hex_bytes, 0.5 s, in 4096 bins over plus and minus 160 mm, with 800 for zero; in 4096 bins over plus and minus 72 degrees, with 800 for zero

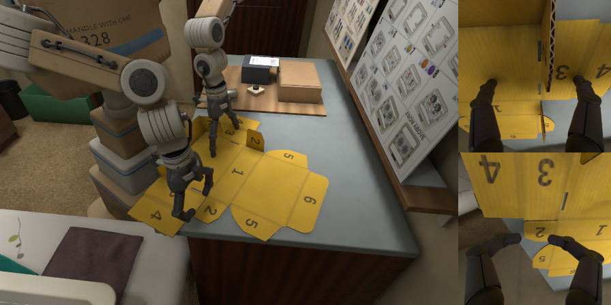R -64 501 378, 20 98 1, 47 -11 88, 40, tips 0 -29 130, 0 28 130. L -8 519 639, 15 98 -8, 47 0 88, 126, tips 0 75 146, 0 -74 146. Base. Camera 535, 0 67 74, 100 -1 0

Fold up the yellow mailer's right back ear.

77D7DB8697FE7E67FAAEC8008008008008008008008008008008008001108007F981180080C808800800800
